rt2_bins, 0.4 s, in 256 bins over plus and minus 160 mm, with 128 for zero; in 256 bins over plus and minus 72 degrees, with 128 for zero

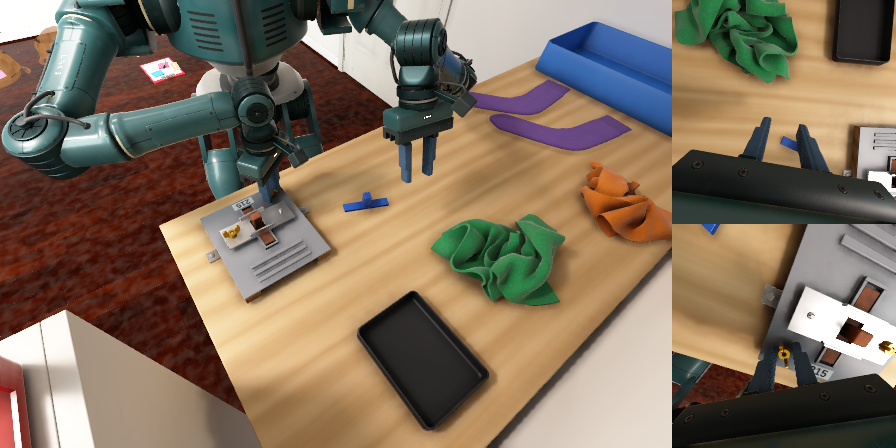R 341 -9 35, 1 -1 -100, 81 -58 1, 24. L 447 257 127, 34 5 -94, 17 -99 0, 36. Base. Camera 817 -14 539, -57 18 -80, 27 96 2

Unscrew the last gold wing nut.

0 132 122 148 129 128 128 255 128 128 128 128 128 128 171 128 128 128
